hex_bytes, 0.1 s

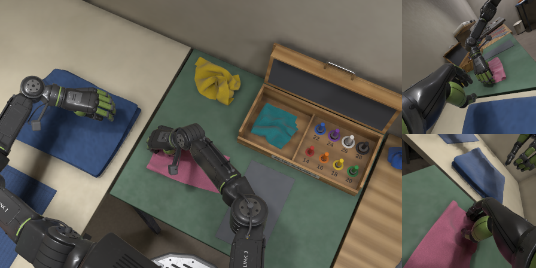R -186 1516 503, 2 100 0, -94 2 34, 33, tips 15 23 124, 21 72 125, 4 71 125, -13 68 122, -28 70 109. L -349 1378 569, 46 89 -5, -88 46 10, 27, tips 15 -26 124, 21 -68 125, 4 -68 125, -12 -68 122, -28 -69 109. Base. Camera 2371, -4 94 35, 100 4 0

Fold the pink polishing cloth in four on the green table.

800800800800800800D628007F281180080780D8007F780D8007F28007FF7ED800800800800800800800B8C800800800800800800800800800800800800800800800800800800
